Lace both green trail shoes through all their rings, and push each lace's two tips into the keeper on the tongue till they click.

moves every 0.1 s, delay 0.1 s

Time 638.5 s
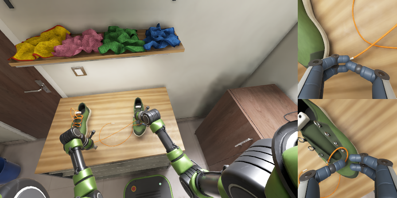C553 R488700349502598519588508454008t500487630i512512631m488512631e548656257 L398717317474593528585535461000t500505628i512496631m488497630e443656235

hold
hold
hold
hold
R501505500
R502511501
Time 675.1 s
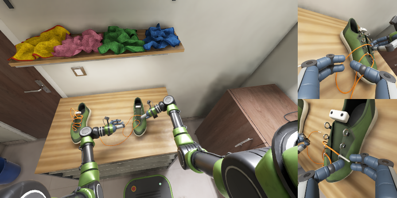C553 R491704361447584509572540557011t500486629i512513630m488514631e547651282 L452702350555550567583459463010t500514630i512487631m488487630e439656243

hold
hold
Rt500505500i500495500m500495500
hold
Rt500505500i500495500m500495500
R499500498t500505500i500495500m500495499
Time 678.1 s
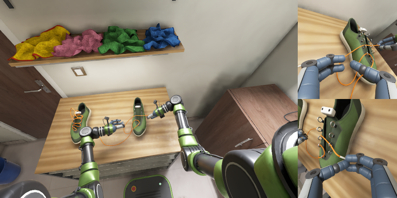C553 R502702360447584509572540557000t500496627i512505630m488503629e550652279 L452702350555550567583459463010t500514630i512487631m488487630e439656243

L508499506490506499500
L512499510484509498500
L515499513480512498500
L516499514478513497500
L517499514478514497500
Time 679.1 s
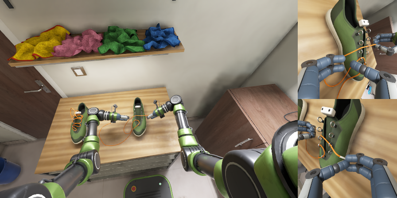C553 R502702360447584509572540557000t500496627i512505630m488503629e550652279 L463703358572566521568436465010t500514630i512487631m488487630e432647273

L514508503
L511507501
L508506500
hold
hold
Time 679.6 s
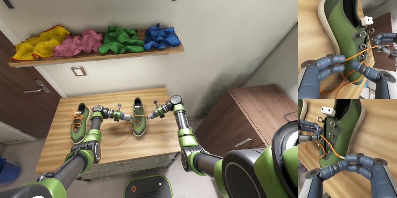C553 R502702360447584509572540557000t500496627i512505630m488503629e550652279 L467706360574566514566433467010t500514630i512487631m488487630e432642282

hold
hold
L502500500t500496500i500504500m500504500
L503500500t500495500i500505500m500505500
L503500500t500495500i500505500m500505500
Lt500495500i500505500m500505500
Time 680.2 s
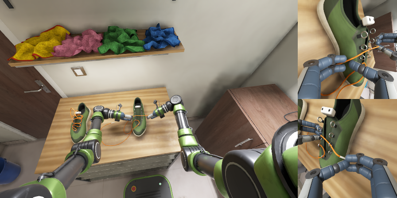C553 R502702360447584509572540557000t500496627i512505630m488503629e550652279 L468707360574566514566433467002t500510630i512490631m488490631e432642283

Lt500495500i500505500m500505500
Lt500495500i500505500m500505500
Lt500495500i500505500m500505500
Lt500499499i500501499m500501499
Lt500495497i500504498m500503498
Lt500492494i500506496m500506496
L497496498500500502500t500490494i500508496m500507496
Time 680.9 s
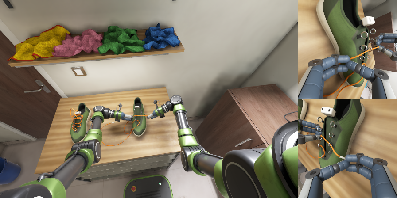C553 R502702360447584509572540557000t500496627i512505630m488503629e550652279 L468707360574566514566433467000t500504630i512496631m488496631e432642283

L495492498500500504500
L495488498499500509500
L498486497499500513500
L500484498499500516500
L502484496499500517500
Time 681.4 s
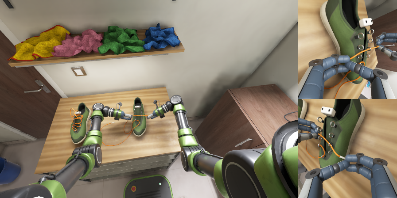C553 R502702360447584509572540557000t500496627i512505630m488503629e550652279 L467704360567573513573440467000t500503629i512496631m488497630e433644279

L502485493499499516500
L503488488499499514500
L503495484499500508500
L503501482500500501500
L503508486500500494500
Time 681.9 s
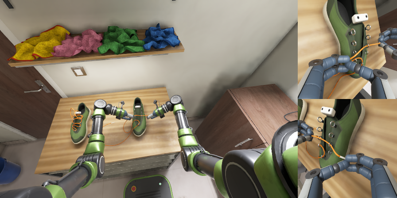C553 R502702360446584509572540557000t500496627i512505630m488503629e550652279 L467700356552585512583454468000t500503629i512496631m488497630e437649271

L502511492501500491500
L501509497
hold
hold
hold
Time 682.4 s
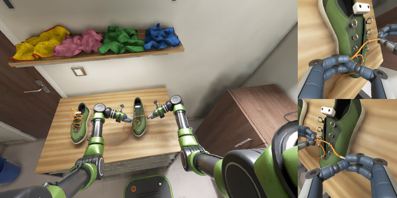C553 R502702360447584509572540557000t500496627i512505630m488503629e550652279 L468703354558580513579448468000t500503629i512496631m488497630e437649269

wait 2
Lt500493495i500507496
Lt500497496i500503497m500502498
Lt500505499i500496499m500495500
Lt500511500i500491499m500490500
Lt500510501i500491501m500491501
hold
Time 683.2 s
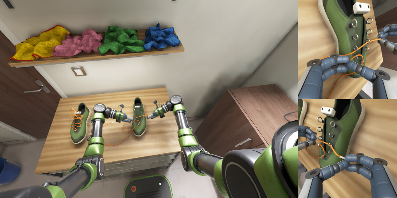C553 R502702360447584509572540557000t500496627i512505630m488503629e550652279 L468703354558580513579448468000t500508628i512493630m488493630e437649269

hold
hold
Li500499500
hold
R502499498
R510500495500501497500 L496495498
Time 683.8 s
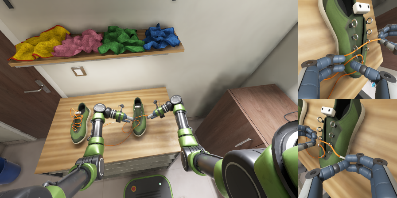C553 R502702360447584509572540557000t500496627i512505630m488503629e550652279 L468703354558580513579448468010t500514629i512487631m488487631e437649269

R520500490501501494500 L493490497502499499500
R535502483502502489500 L489488495508496499500
R549502476503502485500 L488489493514493498500
R562503471505503481500 L488491492520490497500
R570504467507504478500 L488493492524489496500
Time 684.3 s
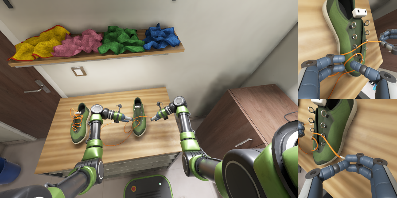C553 R512703355455589511576532556000t500496627i512505630m488502629e552653272 L465700353559578520580449467010t500514629i512487631m488487631e437651263

R574505465509505476500 L488495492526488495500
R576505464511505476500 L486497492527488495500
R576505464511505476500 L481500492526488494500
R577505464510504476500 L477504492524489494500
R577505464507504477500 L474508494518492496500
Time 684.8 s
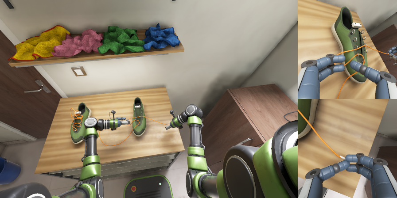C553 R542705343485596525585500553000t500496627i512505630m488502629e552656253 L460698352557561554582456463010t500514629i512487631m488487631e439655247

R576506465505504478500 L475511496
R572506467504504479500 L482509497
R566506469504504480500
R555504474503503483500
R541503480503501487500
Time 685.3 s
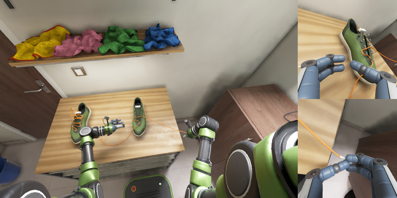C553 R572707330514593533583471547000t500496627i512505630m488502629e548655239 L451701350555549567583459462010t500514629i512487631m488487631e439656244

R522502491500495491500
R504503501498487494500
R488504511496475493500t500504498i500496498m500497499
R478505517496465490500t500501500i500498499m500499500 L500500500
R471506522497457487500
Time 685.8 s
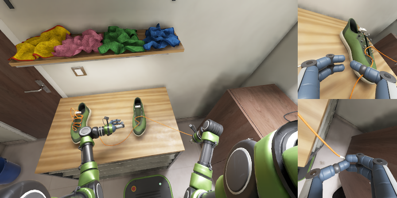C553 R581708327523591535573460555000t500496627i512504630m488503629e546655238 L451701350555550567583459462010t500514629i512487631m488487631e439656244

R467507524497452485500
R465507525496449484500
R464507526494448483500
R464507526492448483500
R464507527490448484500
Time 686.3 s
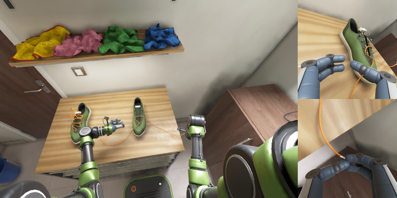C553 R568711337515589543515455588000t500496628i512504630m488503630e551656243 L451701350555550567583459462010t500514629i512487631m488487631e439656244

R464507527488448485500
R464506527486448485500
R465506527482448486500
R465506526479449486500
R464506526477450488500
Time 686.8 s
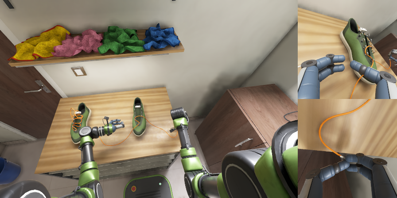C553 R554715348506594535442475578000t500496628i512504630m488503630e551656257 L451701350555550567583459462010t500514629i512487631m488487631e439655244

R462506525476451490500
R459506523478450493500
R454506522482449496500
R447507519487449499500
R441508516491450501500
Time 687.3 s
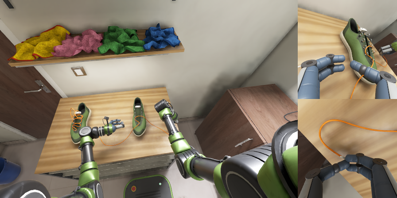C553 R538718358504600507403502524000t500496628i512504630m488503630e544652276 L451702350555550567583459463010t500514629i512487631m488487631e439655243

R442509513495457502500
R448510510498465502500
R460511507499478502500
R473512505500488502500
R485509503
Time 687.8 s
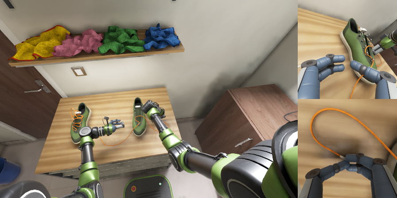C553 R516722364501600500405501467000t500496628i512504630m488503630e537649282 L451701350555550567583459462010t500514629i512487631m488487631e439656244

hold
hold
hold
hold
hold
hold
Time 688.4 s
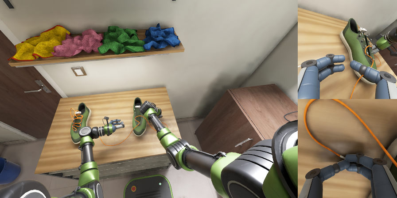C553 R512724364500600500407500464000t500496628i512504630m488503630e535648283 L451701350555550567583459462010t500514629i512487631m488487631e439656243

hold
L501499499
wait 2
Rt500501500i500499499m500500499
Rt500495501i500503500m500504500
Rt500490502i500508500m500509501
Rt500489502i500509500m500510501
hold
Rt500496500
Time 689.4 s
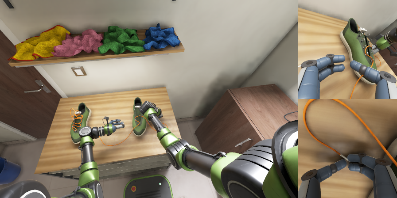C553 R512724364500600500407500464005t500488629i512511630m488511630e535648283 L451701350555550567583459462010t500514629i512487631m488487631e439656243

Rt500497500i500502500
hold
hold
hold
R501496499
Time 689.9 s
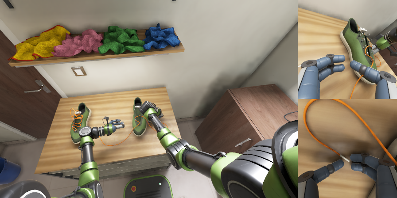C553 R512724365500600500407500464014t500484629i512514630m488514631e535648283 L451701350555550567583459462010t500514629i512487631m488487631e439656243

R501490499
R501486498501505499500t500501500
R502484498501512498500
R503486497502523498500
R504489497504533498500
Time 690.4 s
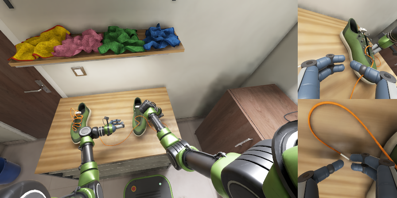C553 R512721364501600500405501468013t500484629i512515630m488514631e535649283 L451701350555550567583459462010t500514629i512487631m488487631e439656243

R506492496506542500500
R508494495509549502500
R509495495513552508500
R510495494517553514500
R511496494518553518500 L501499499
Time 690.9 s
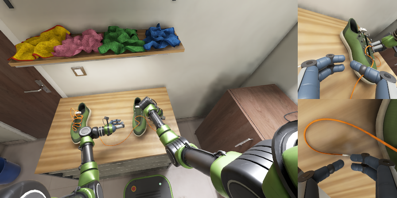C553 R514718363501600510403499524013t500484629i512515630m488514631e535647285 L451701350555550567583459462010t500514629i512487631m488487631e439655243

R511496493516554521500
R510496494512554522500
R510496494507555523500
R509496495501555522500
R509495496496556521500
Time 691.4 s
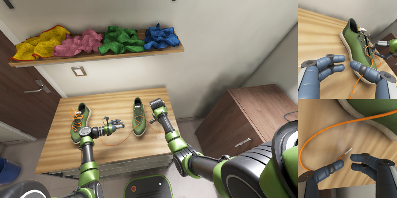C553 R518716362491594534450466580013t500484629i512515630m488514631e543652276 L451701350555550567583459462010t500514629i512487631m488487631e439656244

R509495496491556519500
R509495496486556517500
R509495496481555515500
R508495497477553512500
R508495498474553508500
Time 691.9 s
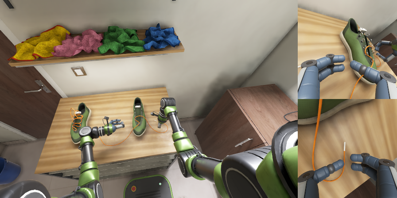C553 R521715360493595529530474592013t500484629i512515630m488514631e547653276 L451701350555550567583459462010t500514629i512487631m488487631e439655244

R507495498474553505500
R507495498478552502500
R507496496485550499500
R506496496492544498500
R505496495497535497500
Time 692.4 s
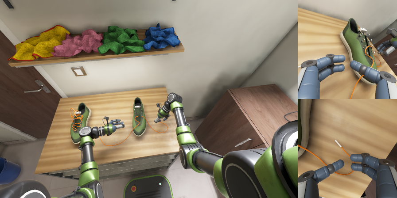C553 R524713359497600501586502550013t500484629i512515630m488514631e549651281 L451701350555550567583459462010t500514629i512487631m488487631e439655243

R503497496500524498500
hold
R501500499501506499500
hold
hold
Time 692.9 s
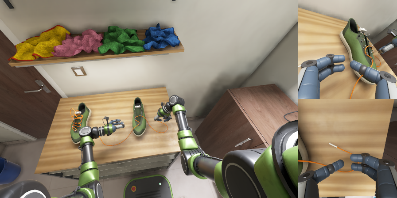C553 R525712359500600500598500519013t500484629i512515630m488514631e550653276 L451701350555550567583459462010t500514629i512487631m488487631e439655244

R500499499500500500500
R499500499t500503500i500497500m500497500
R496507500500504500500t500503499i500498499m500498499
R491515501500508500500t500502500i500498500m500498500
R488523502500511500500t500503498i500497499m500497499
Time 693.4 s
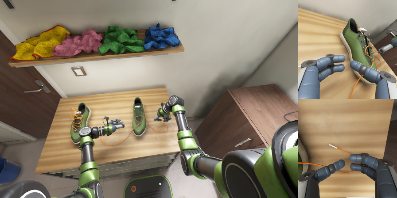C553 R525714359500600500599500516009t500487629i512513630m488513630e550653276 L451701350555550567583459462010t500514629i512487631m488487631e439656244

R487525502500512500500t500499500i500500501m500500501
R490523501500510500500t500500501i500500501
R494518500m500501500
R498514500t500500501
R500511500
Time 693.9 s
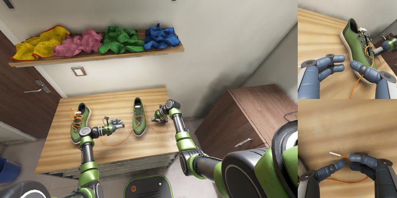C553 R521723359500600499600500503008t500487629i512512631m488512631e549653276 L451701350555550567583459462010t500514629i512487631m488487631e439656244

R500508499
hold
hold
hold
Rt500503501i500495499m500496500
Ri500495500m500495500
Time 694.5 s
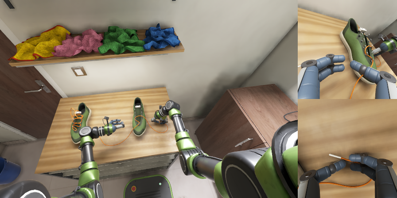C553 R520725360500600500600500503007t500488628i512512631m488512630e549652277 L451701351555550567583459462010t500514629i512487631m488487631e439656244

Rt500503501i500495500
Rt500503501i500495500m500495500
Rt500503501m500496500
Rt500503501i500495500m500495500
Rt500503501i500495500m500495500
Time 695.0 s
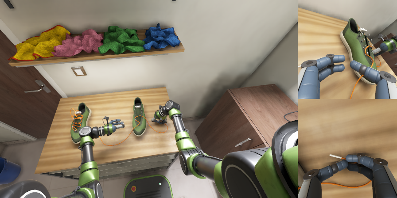C553 R520725360500600500600500503000t500493628i512505630m488506630e549652277 L451701350555550567583459462010t500514629i512487631m488487631e439656244

Rt500503501m500495500
Rt500504501
R502503498500500500500
Rt500503498i500496498m500496498
Rt500508494i500492495m500492495
Rt500511492i500489493m500489493
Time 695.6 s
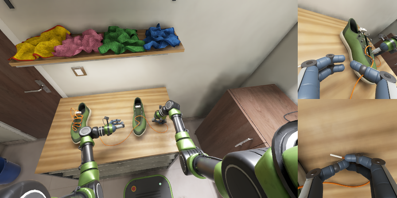C553 R520724360500600500600500503000t500495629i512503632m488503632e549652277 L451701350555550567583459462010t500514629i512487631m488487631e439656244

hold
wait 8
R501501498
R501497498
R500492498
R500482499501499500500
